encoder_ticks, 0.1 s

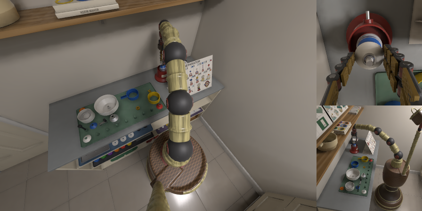R joints 36 44 11 47 0 78 -112, 660 -465 199, 0 0 -100, -97 24 0, 56. Torso joints 143. Base. Camera 31 140 821, 40 -35 -85, -66 -75 0
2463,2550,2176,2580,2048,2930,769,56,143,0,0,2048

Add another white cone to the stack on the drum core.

2463,2551,2180,2583,2049,2923,769,51,143,0,0,2048
